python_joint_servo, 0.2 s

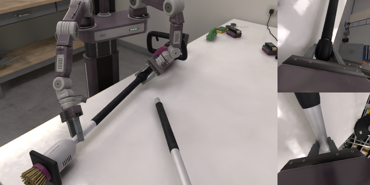R joints 35 90 55 109 22 -68, 617 -467 892, 71 -7 -70, 67 37 65, 33. L joints 8 80 100 60 50 64, 305 49 897, -28 -71 -65, -63 -37 68, 57. Torso joints 832. Camera 1490 -708 1704, -71 45 -54, 53 85 1
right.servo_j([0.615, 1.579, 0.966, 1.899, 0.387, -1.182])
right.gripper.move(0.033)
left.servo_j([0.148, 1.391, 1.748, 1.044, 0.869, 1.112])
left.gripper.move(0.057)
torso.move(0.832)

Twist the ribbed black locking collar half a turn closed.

right.servo_j([0.614, 1.592, 0.955, 1.880, 0.386, -1.162])
right.gripper.move(0.000)
left.servo_j([0.187, 1.530, 1.506, 0.898, 1.108, 1.344])
left.gripper.move(0.046)
